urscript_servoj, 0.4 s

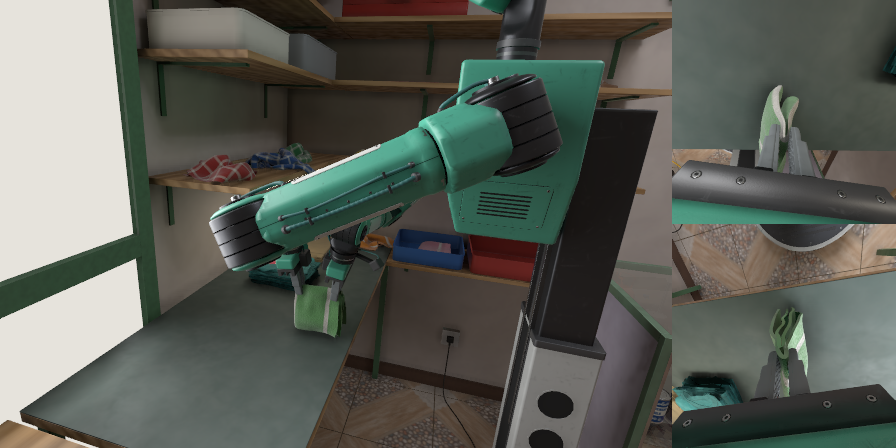R joints 42 19 -83 113 34 -108 84, 395 -32 930, 17 -20 -97, -2 98 -20, 10. L joints 64 18 -93 90 76 -71 -106, 496 -32 929, -15 -19 -97, 3 -98 19, 11. Torso joints 824. Base. Camera 142 830 1387, 28 -92 -28, -95 -30 5
servoj([0.7378, 0.3249, -1.4551, 1.9670, 0.5913, -1.8896, 1.4616]) # right
rq_move(231) # right
servoj([1.1102, 0.3145, -1.6305, 1.5791, 1.3257, -1.2374, -1.8557]) # left
rq_move(229) # left
set_torso([0.824])
set_base([0.000, 0.000, 0.0000])

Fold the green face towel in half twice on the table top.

servoj([0.8194, 0.1764, -1.6073, 1.7863, 0.6499, -1.8794, 1.5523]) # right
rq_move(238) # right
servoj([1.0391, 0.4383, -1.6147, 1.6043, 1.3302, -1.1099, -1.9856]) # left
rq_move(236) # left
set_base([0.000, 0.000, 0.0001])
